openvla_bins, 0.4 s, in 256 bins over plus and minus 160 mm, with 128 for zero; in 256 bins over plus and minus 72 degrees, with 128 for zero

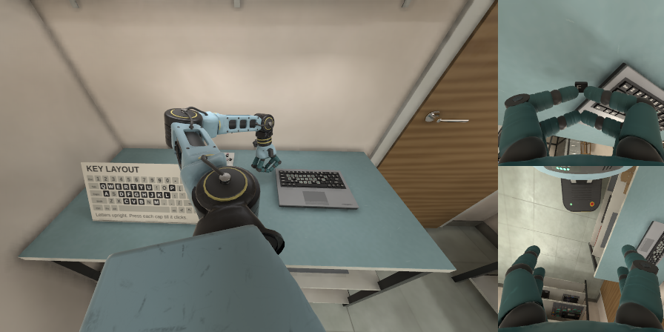R 230 130 64, 0 74 67, -22 -66 72, 112, tips 19 -66 131, 19 66 131, -19 66 131, -19 -66 131. L 81 26 738, 13 87 47, 88 -32 35, 5, tips 19 11 109, 19 -11 110, -19 -7 108, -19 7 108. Base. Head 77 42. Camera 1375, 0 -74 -68

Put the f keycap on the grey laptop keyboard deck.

128 128 128 128 128 128 255 128 128 128 128 128 128 128 128 128 128 128 128 208 140 118 128 153 151 0 128 128 128 128 129 127 128 129 127 128 127 127 128 128 128 128 128
